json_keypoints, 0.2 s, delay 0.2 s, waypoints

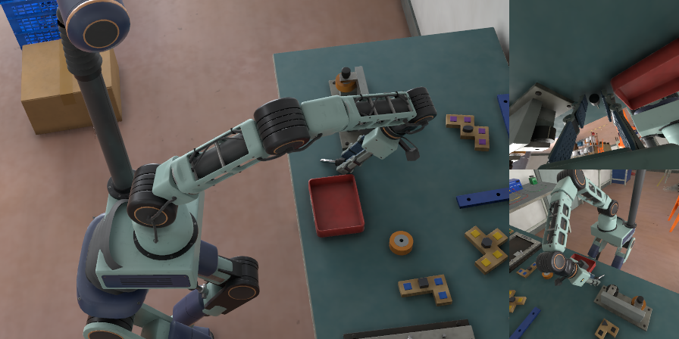R 452 203 846, -51 14 -85, -27 -96 0, 33. Base. Camera 393 -1028 2455, -8 60 -80, 100 4 -7
{"arm": {"points": [513.2, 186.4, 947.2, 458.8, 229.1, 845.6, 444.2, 177.9, 845.8]}, "base": [0.0, 0.0, 0.000]}

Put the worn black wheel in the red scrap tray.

{"arm": {"points": [512.9, 187.2, 962.0, 459.6, 231.1, 859.7, 444.0, 176.1, 860.3]}, "base": [-0.1, -0.1, 0.000]}
